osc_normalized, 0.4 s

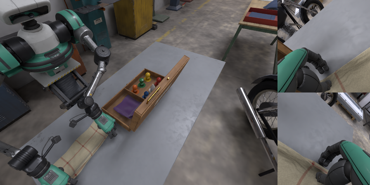R 600 -361 17, -1 0 -100, 100 4 -1, 21, tips 15 29 124, 24 65 125, 6 64 125, -10 41 65, -21 39 59. L 589 -109 16, 0 0 -100, -100 -5 0, 21, tips 15 -28 124, 23 -64 125, 6 -65 125, -10 -40 65, -22 -39 60. Base. Camera 919 -226 681, -42 51 -75, 81 59 -5

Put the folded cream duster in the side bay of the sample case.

[-0.010, -0.003, 0.197, -0.001, 0.001, 0.235, 0.48, 0.000, -0.019, -0.001, 0.001, 0.022, -0.005, 0.001, 0.023, -0.001, 0.000, -0.007, 0.003, 0.000, 0.000, 0.000, -0.006, -0.014, 0.252, -0.002, -0.003, -0.242, 0.45, 0.001, 0.007, 0.000, 0.000, -0.025, 0.001, 0.000, -0.025, -0.003, 0.000, 0.000, 0.000, 0.000, 0.000, 0.000, 0.000, 0.000, 0.000]
